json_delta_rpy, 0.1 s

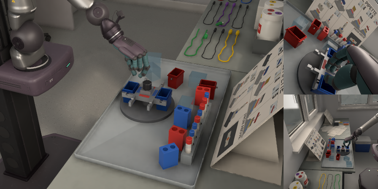R 479 20 113, 11 -4 -99, 99 -4 11, 11, tips 15 34 124, 23 60 126, 6 59 125, -10 41 66, -21 39 59. Base. Camera 882 -968 778, -30 76 -58, 93 36 -1

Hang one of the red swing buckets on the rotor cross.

{"arm": {"position": {"x": 16.2, "y": 17.2, "z": -1.9}, "rotation": {"roll": 0.5, "pitch": 2.9, "yaw": -1.5}, "grip": 0.12}}
